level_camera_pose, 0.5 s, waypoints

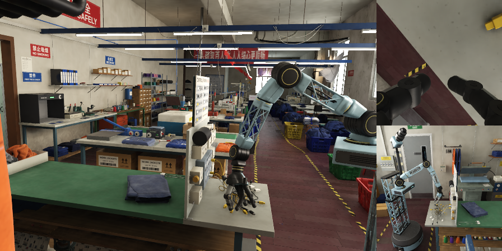R 257 621 1310, -10 94 -33, 78 28 56, 22, tips 0 -24 176, 30 125 157, 0 22 178, -30 124 157. Base. Camera 702, 0 15 99, 100 -3 0
R564655577490594467578528556022t500500500i500500500m500500500r500500500 B500500500

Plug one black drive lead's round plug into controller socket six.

R563659576489593465578529555022
